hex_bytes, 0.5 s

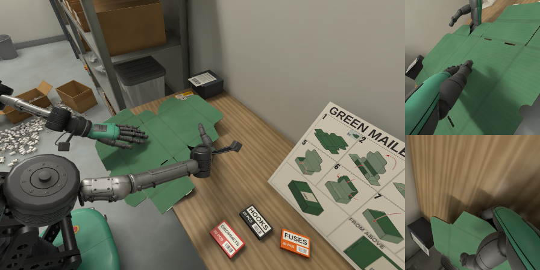R 7 530 533, -21 -4 98, 30 95 10, 44, tips 15 17 124, 21 76 126, 4 76 125, -12 75 121, -28 79 109. L -303 597 498, 16 99 5, -95 17 -25, 29, tips 56 -104 74, 26 -141 100, 4 -155 100, -18 -144 98, -40 -123 85. Base. Camera 1394, 1 72 70, 100 -1 0

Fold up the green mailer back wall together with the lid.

7DE7217D990B7926AE8958008008008008008008007F980D7FB80E8058008008007EB800A07800800800B138008008008008008007FF80A80E8008008008008008007FD802803
